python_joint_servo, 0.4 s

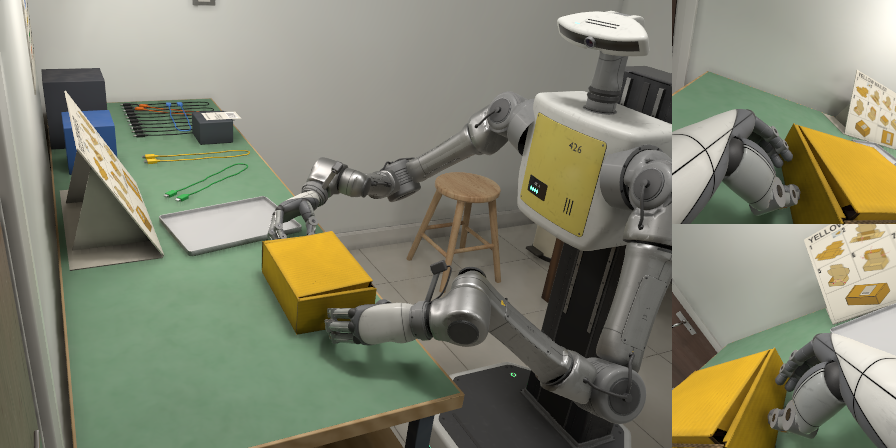R joints 23 42 -24 115 47 -43 73, 671 -151 846, 14 86 -50, 99 -13 5, 32, tips 15 27 134, 25 75 135, 7 75 135, -11 75 132. L joints 22 23 -10 115 46 -60 58, 672 130 845, 13 -86 -50, -99 -12 -4, 32, tips 15 -27 134, 25 -75 136, 7 -75 135, -11 -76 131. Torso joints 589. Base. Camera 1099 1002 1510, -37 -82 -44, -92 38 7
right.servo_j([0.410, 0.735, -0.425, 2.005, 0.825, -0.742, 1.279])
right.gripper.move(0.032)
right.move_thumb(0.015, 0.027, 0.134)
right.move_index(0.025, 0.075, 0.135)
right.move_middle(0.007, 0.075, 0.135)
right.move_ring(-0.011, 0.075, 0.132)
left.servo_j([0.376, 0.402, -0.169, 1.999, 0.804, -1.048, 1.015])
left.gripper.move(0.032)
left.move_thumb(0.015, -0.027, 0.134)
left.move_index(0.025, -0.075, 0.136)
left.move_middle(0.007, -0.075, 0.135)
left.move_ring(-0.011, -0.076, 0.131)
torso.move(0.589)
base.move(0.000, 0.000, 0.000)

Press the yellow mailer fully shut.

right.servo_j([0.418, 0.706, -0.436, 2.007, 0.789, -0.758, 1.296])
right.move_thumb(0.015, 0.027, 0.135)
left.servo_j([0.381, 0.383, -0.185, 2.001, 0.775, -1.051, 1.029])
left.move_thumb(0.015, -0.026, 0.135)
left.move_index(0.024, -0.075, 0.135)
left.move_middle(0.007, -0.075, 0.136)
left.move_ring(-0.011, -0.075, 0.131)
